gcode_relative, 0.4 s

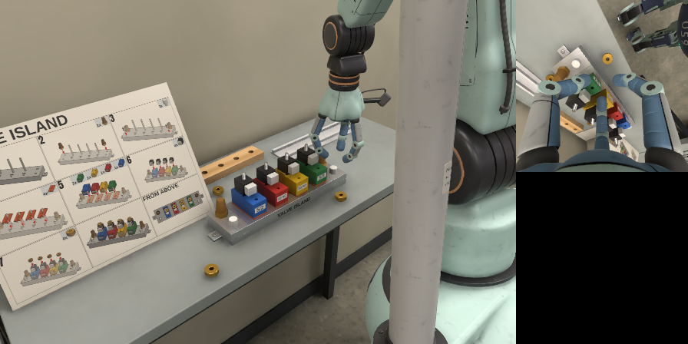R 281 -77 121, 0 1 -100, -45 89 1, 38, tips 0 -27 147, 23 14 146, -23 13 146. Base. Camera -241 555 586, 66 -52 -54, -63 -77 -3

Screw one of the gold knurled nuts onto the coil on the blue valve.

G91 G1 X-14.1 Y-3.2 Z-55.6 A0.1 B-0.1 C0.6 S38.0
